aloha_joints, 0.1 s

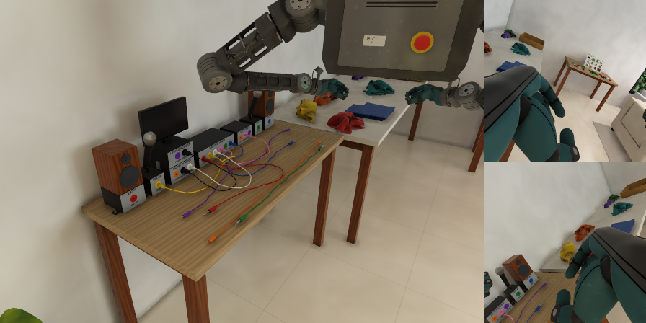R joints -33 46 -12 134 67 -15 27, 345 -99 369, 8 89 -44, 99 -2 15, 9, tips 18 30 106, 18 64 108, 7 43 75, -10 40 66. L joints -30 55 -17 134 50 -9 47, 345 103 363, 8 -88 -47, -99 -1 -15, 9, tips 17 -30 107, 18 -64 108, 6 -43 74, -10 -40 66. Torso joints 611. Base. Camera -986 45 726, 83 32 -46, 36 -93 -1
[-0.522, 0.954, -0.294, 2.338, 0.867, -0.149, 0.827, 0.09, 0.017, -0.030, 0.107, 0.018, -0.064, 0.108, 0.006, -0.043, 0.074, -0.010, -0.040, 0.066, -0.571, 0.805, -0.212, 2.342, 1.168, -0.255, 0.465, 0.09, 0.018, 0.030, 0.106, 0.018, 0.064, 0.108, 0.007, 0.043, 0.075, -0.010, 0.040, 0.066, 0.611, 0.000, 0.000, 0.000]

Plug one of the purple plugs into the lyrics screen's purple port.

[-0.554, 1.061, -0.273, 2.317, 0.847, -0.167, 0.797, 0.10, 0.018, -0.029, 0.107, 0.017, -0.064, 0.108, 0.006, -0.044, 0.074, -0.010, -0.040, 0.066, -0.571, 0.805, -0.211, 2.342, 1.166, -0.256, 0.466, 0.09, 0.018, 0.030, 0.106, 0.017, 0.064, 0.108, 0.007, 0.043, 0.075, -0.010, 0.040, 0.066, 0.611, 0.000, 0.000, 0.000]
